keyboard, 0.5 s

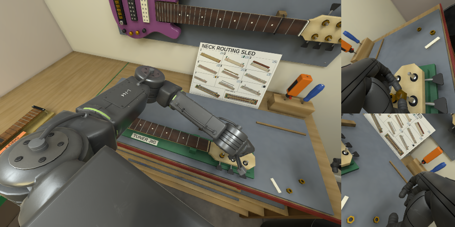R 489 434 91, 0 100 0, 8 0 100, 18, tips 14 18 90, 14 61 91, 5 36 62, -8 34 55, -18 33 50. L 258 514 190, 0 100 0, -96 0 -30, 9, tips 13 -19 91, 16 -44 92, 6 -37 55, -9 -35 48, -18 -35 44. Base. Head 33 52. Camera 617, 0 79 61, 100 0 0

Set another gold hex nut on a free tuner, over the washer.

L> d4 f13 w3 k1 l2 x9
